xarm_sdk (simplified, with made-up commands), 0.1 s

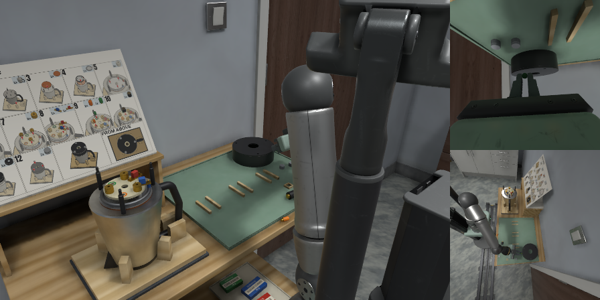R 488 -327 86, 80 -13 -59, 15 99 -1, 11. Base. Camera -242 484 620, 70 -56 -45, -62 -78 0
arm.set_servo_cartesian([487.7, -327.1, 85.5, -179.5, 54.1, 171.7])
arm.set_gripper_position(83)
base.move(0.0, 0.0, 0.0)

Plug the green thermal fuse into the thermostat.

arm.set_servo_cartesian([485.0, -269.6, 104.9, -180.0, 45.1, 185.8])
arm.set_gripper_position(0)
base.move(-0.1, 0.0, 0.0)
